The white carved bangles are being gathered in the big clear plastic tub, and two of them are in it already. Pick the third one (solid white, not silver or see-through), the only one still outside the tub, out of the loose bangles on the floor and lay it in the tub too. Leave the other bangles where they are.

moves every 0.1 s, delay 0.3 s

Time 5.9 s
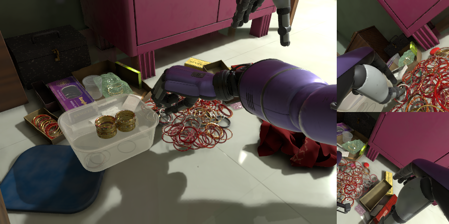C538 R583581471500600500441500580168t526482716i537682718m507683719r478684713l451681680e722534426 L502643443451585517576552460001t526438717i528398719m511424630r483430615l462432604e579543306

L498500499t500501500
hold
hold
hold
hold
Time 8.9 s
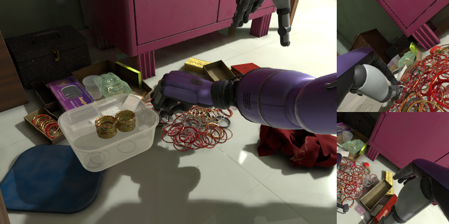C538 R583581471500600500441500580168t526482716i537682718m507683719r478684713l451681680e722534426 L499646444447583519573556461000t526435717i528403719m511423623r483431609l462430597e580539314

Lm500501502r500498502l500499502
Lm500501502r500498502l500499502
Lm500501502r500498502
Lm500501501
hold
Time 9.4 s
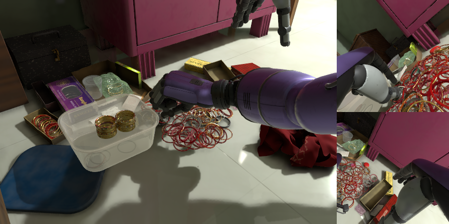C538 R583581471500600500441500580168t526482716i537682718m507683719r478684713l451681680e722534426 L499646444447583519573556461003t526439718i528397719m511422629r483431614l463432603e580539314

hold
L501496499
hold
hold
hold
L499498501496501499500t500505499i499495500
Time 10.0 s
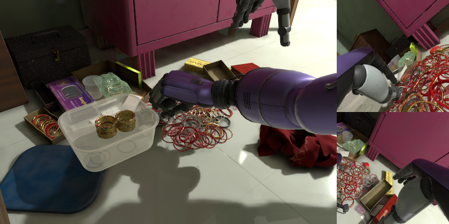C538 R583581471500600500441500580168t526482716i537682718m507683719r478684713l451681680e722534426 L500645444447583519573556461003t526439718i528397719m511423630r483429616l462432605e580539313

L498499504492502497500t500506499
L498499505491503497500t500505500e496484521
L500499503491503497500e494484520
L497499500493502497500i499498500
L498498501495502497500
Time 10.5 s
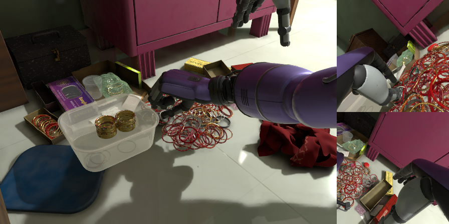C538 R583581471500600500441500580168t526482716i537682718m507683719r478684713l451681680e722534426 L499646446449585513574551455009t526444717i527393719m511423630r483429616l462432605e579537315

L499498501497501498500i500498501e502487518
hold
Lm499500500
hold
hold
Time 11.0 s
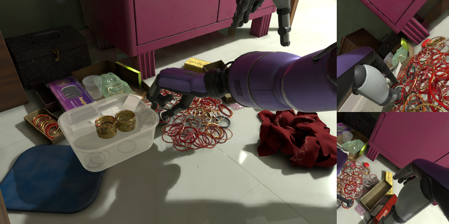C538 R583581471500600500441500580168t526482716i537682718m507683719r478684713l451681680e722534426 L498647447452588505574543448011t526445718i527392720m511423630r483429616l463432605e576533320

Li500500499
hold
L499496499i500499500m499501499
L497494499i500498501m499501499
L497492499i501499501
L497493499i501499500m498501500
hold
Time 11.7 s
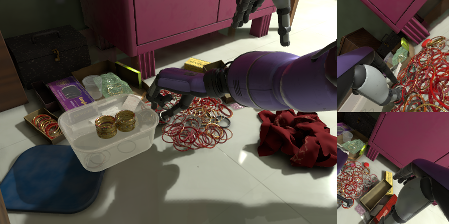C538 R583581471500600500441500580168t526482716i537682718m507683719r478684713l451681680e722534426 L498647446453588505574543448011t526445718i528393719m510423631r483429616l462432605e575532320

L499497498i501499500m498500500
Li501498500
Li502498501
hold
Lt500495500i500502500m499501499
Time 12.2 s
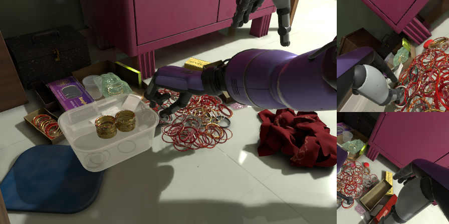C538 R583581471500600500441500580168t526482716i537682718m507683719r478684713l451681680e722534426 L497646447453588505574543448011t526445718i530393719m508424631r483429616l462432605e573532319

Lt500494500i500505500
L501497498t500494500
Lt500495500i501504500m499500500
Lt500495500i501505500
L501497499t500495500i501505500
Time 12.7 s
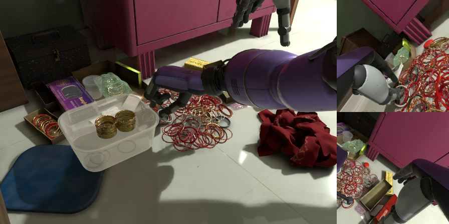C538 R583581471500600500441500580168t526482716i537682718m507683719r478684713l451681680e722534426 L496646446453588505574543448006t526441718i532395720m507424630r483429616l462432605e573533319

Lt500495500i501505500m499500500
Lt500495500i500505500
Lt500495500i500505500
Lt500495500i500505500
Lt500497499i500502499m501500500l501500499
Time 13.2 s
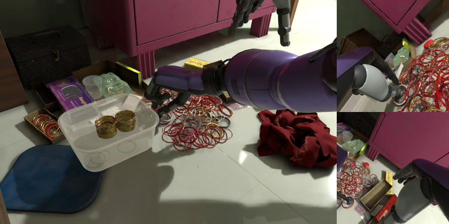C538 R583581471500600500441500580168t526482716i537682718m507683719r478684713l451681680e722534426 L497645446453588505574543448000t526434718i534402720m506424630r483429616l462432605e573533318

Lt500493498i500506498m501500496r499500496l501499496
L501497498t501492497i500508497m502501494r499500495l501499495
L502496498t500493498i499508498m502501494r500500495l501499495
Li498507498m502500494r500500495l501499496
Lm502500494r500499495l501499496
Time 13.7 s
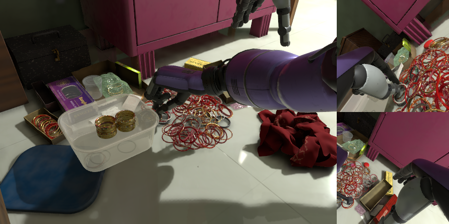C538 R583581471500600500441500580168t526482716i537682718m507683719r478684713l451681680e722534426 L497645446453588505574543448000t526428718i534407720m506424629r483429615l463431603e573533318

L501498499t501493498m502500495r500499495l501499496
Li499507498m502500495r500499495l500499496
Li500506498m501500495r500499495l500499496
L501498498t501497499i499503499m501499496l500499496
Li500502499m500498499r499498499l500500499
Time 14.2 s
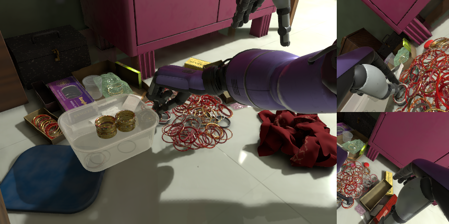C538 R583581471500600500441500580168t526482716i537682718m507683719r478684713l451681680e722534426 L497645446453588505574543448000t525428718i532408720m509425619r483429606l463429596e573533318

Lm500499503r499499502l500501502
Lr500499503l500501503
L501496499t502497499m500500503r500500503l501501503
L501492500499501500500m500500502
L501487500497503499500r500500501
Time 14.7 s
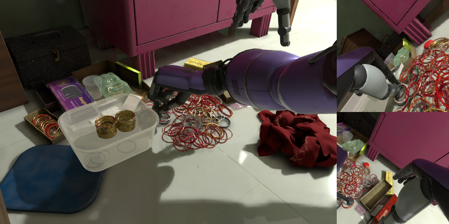C538 R583581471500600500441500580168t526482716i537682718m507683719r478684713l451681680e722534426 L497645446453588505574543448000t525429718i530407720m510423615r483427602l462429592e573533317

L501481500494508496500l500500501e482499487
L502477500491512495500i501502499m501500501e474498482
L503474502490514494500
L505476503490514493500t501497499i500502499
L505478503490514493500t501498499
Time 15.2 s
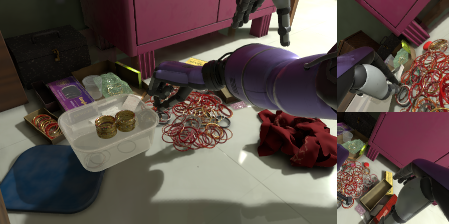C538 R583581471500600500441500580168t526482716i537682718m507683719r478684713l451681680e722534426 L498640446454589504571539442000t525429717i530407720m510423618r483427605l462430595e568535312

L505481503491513493500
L503489502495508495500
hold
L500499499500500498500
hold
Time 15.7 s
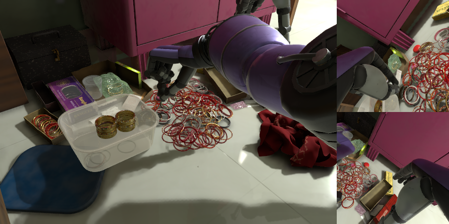C538 R583581471500600500441500580168t526482716i537682718m507683719r478684713l451681680e722534426 L501629447463593496556519419000t525429717i531407720m511423619r483427606l462430596e554531303

Ll501500500
Li501501500
L501499500t501508502i499488503m500500501
Lt500533506i497470506m500500503r500501502l501500501
Lt501557505i496433502m500501507r500501503l500501503
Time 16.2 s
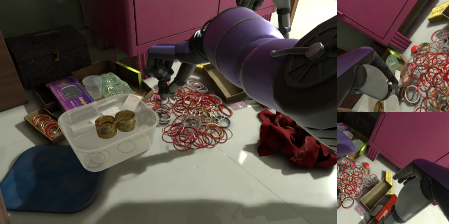C538 R583581471500600500441500580168t526482716i537682718m507683719r478684713l451681680e722534426 L501628447465594496554516418000t525429717i530407720m511423619r483427606l462430596e552531303

Lt502567500i498429496m499500509r500499505
Lt502551496i500451493m500500504r500499506l499500505
Lt500535493i500474493m500500504r500500504l500500503
Lt499518495i500490497r499501503l501500503
Lr499501502l501500502
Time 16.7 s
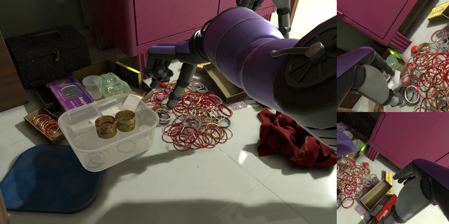C538 R583581471500600500441500580168t526482716i537682718m507683719r478684713l451681680e722534426 L501629447465594496554516418075t526484723i527342723m511424626r483428609l462430598e552531303

Lt500503499i500499500r500501502l501501502
Lr500501502
Lt500499501i499501501r500501501l501501501
hold
hold
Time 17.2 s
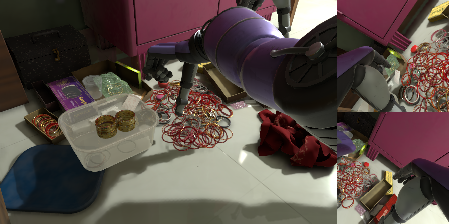C538 R583581471500600500441500580168t526482716i537682718m507683719r478684713l451681680e722534426 L501629447465594496554516418123t526520716i527316717m511424630r482429614l462431603e552531303

hold
Lt500497501i500504501
L500499500t500489502i500512501
L499499500500501500500t500489501i500512500
L499499500t500487500i500508499
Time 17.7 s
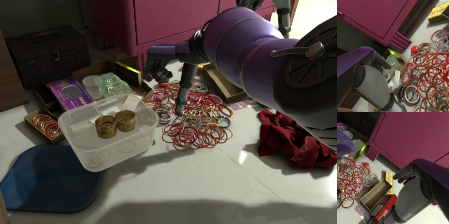C538 R583581471500600500441500580168t526482716i537682718m507683719r478684713l451681680e722534426 L501629447465594496554516418120t526519716i526321718m511424630r482429616l463432604e552531303

L499500500500501500500t500490499i500509499
L499501500500501499500t500489500i500512500
L499501500500502499500t500487500i500512500
L499501501t500487500i500513500
L499503501500501499500t500488500i500512500
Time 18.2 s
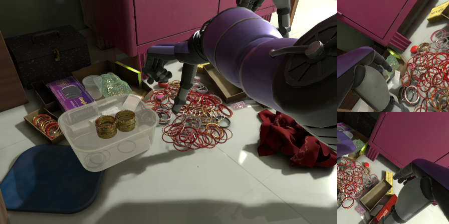C538 R583581471500600500441500580168t526482716i537682718m507683719r478684713l451681680e722534426 L501629447465594496553516417095t526502718i527337719m511424630r482429616l463432604e552530303

L499505501500502499500t500489500i500512500
L499505501t500489500i500512500
L499505500500502499500t500490500i500512498
L499506501500502499500t500490500i500512491
L498507501500502500500t500490499i501511484
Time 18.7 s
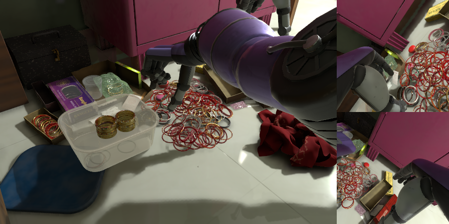C538 R583581471500600500441500580168t526482716i537682718m507683719r478684713l451681680e722534426 L500631448467594496551514415066t526483718i527358719m511424630r482429616l463432604e552529304

L499508501501502500500t500490493i502511482
L499508500501502499500t500490488i502510488
L498508500501502499500t501492486i502510495
L498508500t500497491i501509499
L499508500500501500500t502493491i502512500
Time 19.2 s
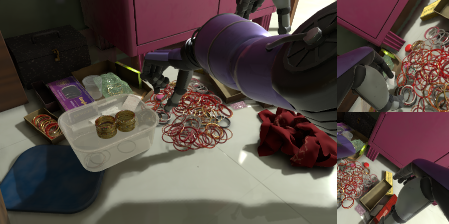C538 R583581471500600500441500580168t526482716i537682718m507683719r478684713l451681680e722534426 L499636449468595496548513413038t527466716i528379703m511424630r482429616l463432604e553529307

L499508500500502500500t502490493i500505500
L500506501t502489495i500505500
L500505500t501492498e506495513
L500503499501500500500i500503500e506495512
L499501499t500492500
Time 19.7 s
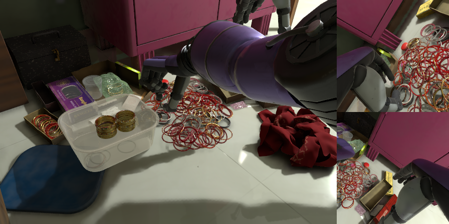C538 R583581471500600500441500580168t526482716i537682718m507683719r478684713l451681680e722534426 L499642450469595496545511411018t529453698i531394698m511424630r482429616l463432604e554528310

Lt500495500
L501499499t500496500
Lt500502500m499499500
Lt500500499i501503498m499500498r500500498l501500499
L500499499t500498500i501501500m499500500r500501500l501500500
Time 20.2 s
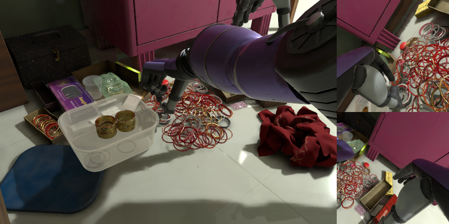C538 R583581471500600500441500580168t526482716i537682718m507683719r478684713l451681680e722534426 L498645450469595497545512411005t529441696i530396698m511424630r482429616l463432604e554527311

L499503499t500498499i501502499m499500500r500500499l501500499
L497507500500501500500t500497499i501503499m499500495r500499495l501499496
L497507500t500499500i500499500m499499501r500500501l500500501
L498505499i500498501
L499504499
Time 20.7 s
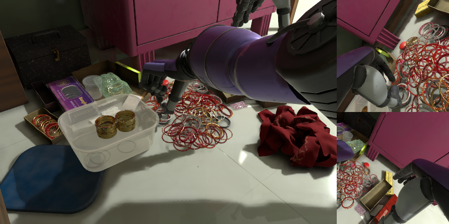C538 R583581471500600500441500580168t526482716i537682718m507683719r478684713l451681680e722534426 L498646450469595497545511411003t530440695i532397698m510424629r483430615l463432604e555527312

L499503499
L500501499
Li501501500
Lm499500501
hold
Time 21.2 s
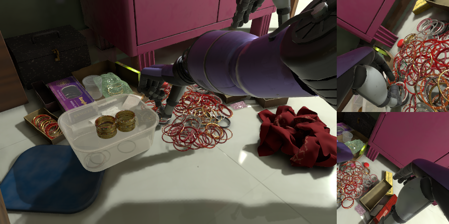C538 R583581471500600500441500580168t526482716i537682718m507683719r478684713l451681680e722534426 L497650450470595497544511411003t530439695i532396698m509424629r483430616l462432604e557526315

Lt500496500i500504500
Lt500495500i500505500
Li500505500
Lt500497500i500505499
Lt499497500i500506499
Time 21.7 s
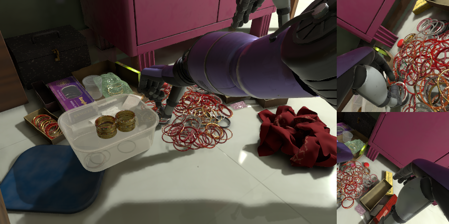C538 R583581471500600500441500580168t526482716i537682718m507683719r478684713l451681680e722534426 L496650450469595497544512411002t530438695i533398698m509424630r483430616l462432604e557526315

Li500505500
Lt500496500i501505500
Lt500496500
Lt500496500
Lt501499499i500503499m500500499r500500499l501500499
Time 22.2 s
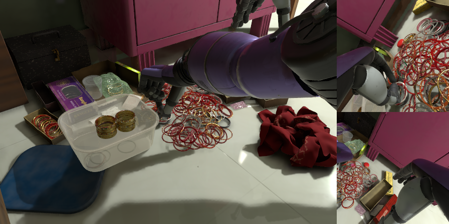C538 R583581471500600500441500580168t526482716i537682718m507683719r478684713l451681680e722534426 L496650450469595497544512411000t529432696i533405698m509424630r483430616l462432604e557526315

Lt501497498i500505497m501501494r500500495l501499496
Ll501499495
Li499504498m501500494r500500495l501499496
Lm501500494r500500495l501499496
Lm501500494r500499495l501499496
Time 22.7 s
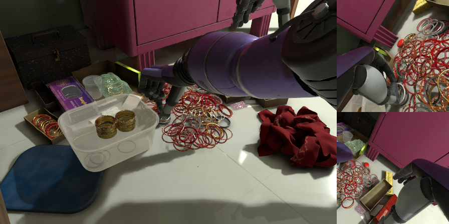C538 R583581471500600500441500580168t526482716i537682718m507683719r478684713l451681680e722534426 L496650450469595497544512411000t529430696i534408698m509424628r483430614l463432603e557526315

Lm501500495r500499495l501499496
Li500503499m501500495r500499495l500499496
hold
L501495499m500499496r499498497l500499497
L501492499
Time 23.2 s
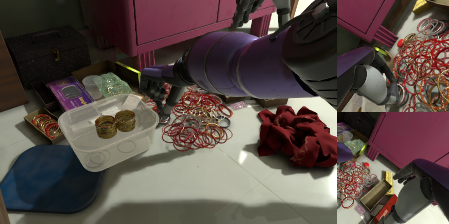C538 R583581471500600500441500580168t526482716i537682718m507683719r478684713l451681680e722534426 L496650450469595497544512411000t529430695i533409698m511424618r483429606l463430596e557526315

L501490499m500498498r499498498
L501489500
L501488500
L501487500
L501485500
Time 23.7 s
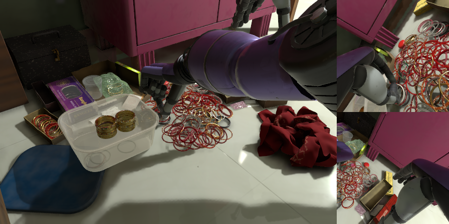C538 R583581471500600500441500580168t526482716i537682718m507683719r478684713l451681680e722534426 L497648450469595498544512411000t529430696i533409698m511423613r482427602l462428592e556526313

L500483500
L500481500
L500480500
L500480499
L500482499
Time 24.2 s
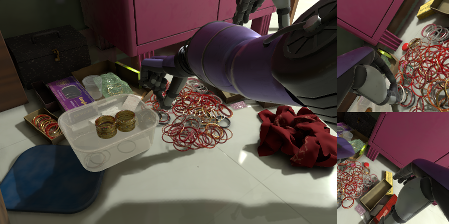C538 R583581471500600500441500580168t526482716i537682718m507683719r478684713l451681680e722534426 L497641450469595498544513411000t529430696i533409698m511422612r482427601l462428591e553527309

L501489500e499494510
hold
hold
hold
hold
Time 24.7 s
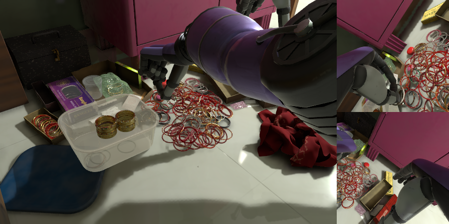C538 R583581471500600500441500580168t526482716i537682718m507683719r478684713l451681680e722534426 L497632450469595498544513411000t529430696i533409698m511422612r482427601l462428591e548526305

hold
L500489499501497499500
L499478498502494499500
L497469497503490499500
L495468495503487499500
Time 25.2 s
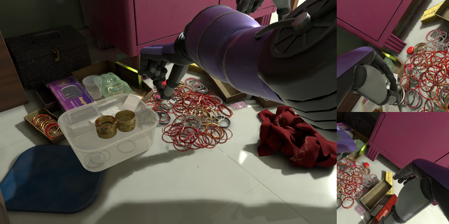C538 R583581471500600500441500580168t526482716i537682718m507683719r478684713l451681680e722534426 L497632450469595497544512411000t529430696i533409698m511422612r482427601l462428591e548526306

L489468489503485498500
L482468482502484498500e497498500
L473475473502484499500e494498495
L468484467502484499500e495499492
L464493463502484498500e496501491
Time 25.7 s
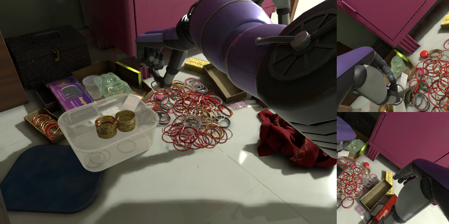C538 R583582471500600500441501580168t526482716i537682718m507683719r478684713l451681680e722534426 L494617447472596499562517423000t529430696i533409698m511422612r482427601l462428591e547528300

L464496463503484498500t500496498r500499499e497501492
L464499463502484499500e498501493
L464501463502485499500e499501495
L464505463503484499500e500502497
L465508463503484499500e502502499
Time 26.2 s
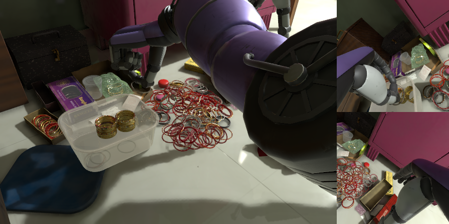C538 R583582471500600500441500580168t526482716i537682718m507683719r478684713l451681680e722534426 L477608430477597499582520447000t529430696i533409698m511422612r482427601l462428591e541529290

L470519467503484500500e506503506
L474530472503484500500
L483540481503485500500
L492544489502487501500
L498542496501492503500
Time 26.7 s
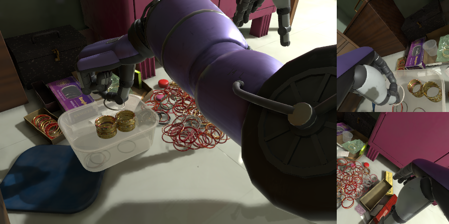C538 R583581471500600500441500580168t526482716i537682718m507683719r478684713l451681680e722534426 L458613411481598501595519475000t528430696i533409698m511422612r483426601l462428591e540530283

L500538498
L502532498
L502527498
L502521499501500502500
L502516499
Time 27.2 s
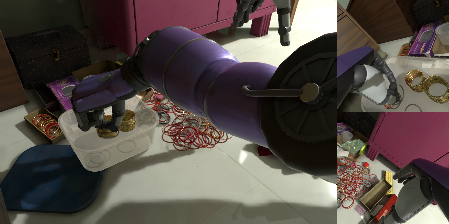C538 R583581471500600500441500580168t526482716i537682718m507683719r478684713l451681680e722534426 L452637405483599501598517494000t528430696i533409698m511422612r483426601l462428591e547531294

L502510499
L502506499
L502502499
hold
hold
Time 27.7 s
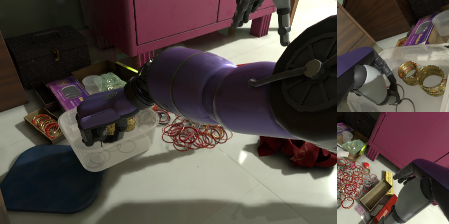C538 R583581471500600500441500580168t526482716i537682718m507683719r478684713l451681680e722534426 L452649405482598501598518494000t528430696i533409698m511422612r483426601l462428591e551530302

L501498499
L501499499
L501501499500500499500
L501503499500500498500
L501503499500500498500
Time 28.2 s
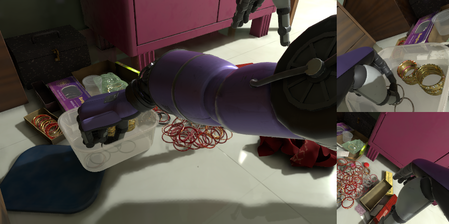C538 R583581471500600500441500580168t526482716i537682718m507683719r478684713l451681680e722534426 L452650405481598501598519494000t528430695i533409698m511422612r483426601l462428591e551531302

L501501499500500498500
hold
hold
hold
hold
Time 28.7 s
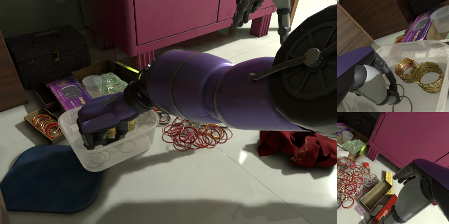C538 R583581471500600500441500580168t526482716i537682718m507683719r478684713l451681680e722534426 L453653405484599501599516494000t528430695i533410698m511422612r483426601l462428591e552529305

hold
Lt500497499i500501500
Lt500499500
Lt500501500i500499500l500500501
L501498499t500503500i500498500l500500501
Lt500504500i500496500l501500500
